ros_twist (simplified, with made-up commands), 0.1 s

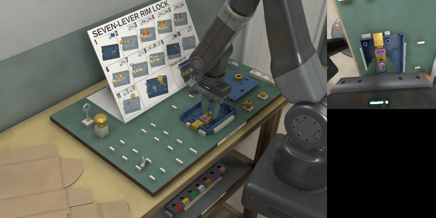R 380 -104 870, 0 -1 -100, 97 -24 0, 27. Base. Camera -36 885 1694, 40 -68 -61, -85 -52 2

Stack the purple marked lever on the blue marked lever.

twist: {linear: {x: 0.000, y: 0.003, z: 0.000}, angular: {x: 0.00, y: 0.00, z: 0.00}}
gripper: {position: 0.042}
cmd_vel: {linear: {x: 0.000, y: 0.000}, angular: {z: 0.00}}
